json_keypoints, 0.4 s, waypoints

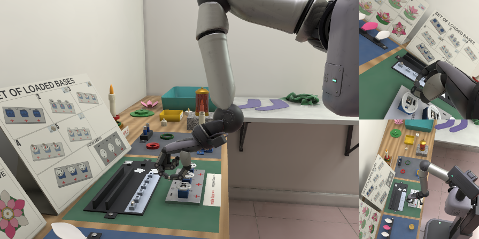R 431 -71 49, 23 27 -94, 97 -10 21, 0, tips 15 30 90, 16 45 92, 6 37 54, -8 35 49. Base. Camera 304 532 353, 16 -96 -25, -99 -16 -1
{"arm": {"points": [403.7, -103.4, 161.2, 421.4, -70.4, 46.8, 440.9, -72.3, 51.0], "thumb": [14.8, 30.4, 90.1], "index": [15.9, 44.6, 91.9], "middle": [5.6, 37.4, 54.2], "ring": [-8.3, 34.9, 48.6]}, "base": [0.0, 0.0, 0.000]}

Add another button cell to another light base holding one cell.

{"arm": {"points": [370.3, -113.6, 155.8, 394.5, -80.0, 42.7, 413.9, -82.0, 48.0], "thumb": [15.4, 33.6, 88.0], "index": [16.7, 41.2, 90.0], "middle": [5.6, 36.9, 54.5], "ring": [-8.2, 34.4, 49.2]}, "base": [0.1, 0.0, 0.000]}
